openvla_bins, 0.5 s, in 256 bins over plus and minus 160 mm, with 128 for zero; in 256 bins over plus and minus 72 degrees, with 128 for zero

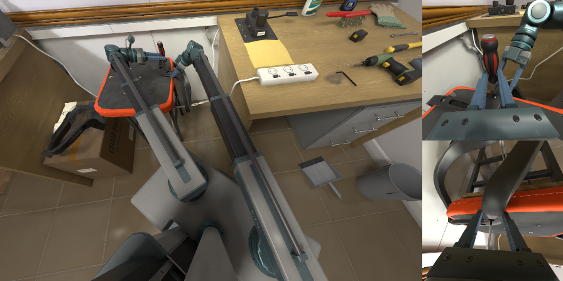R -233 -422 907, -64 15 76, -27 88 -40, 47. L -274 -475 821, 86 -21 47, 42 81 -41, 20. Camera 1211, 0 -45 -89

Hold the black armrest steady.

128 128 128 128 128 128 121 131 128 129 127 86 47 0
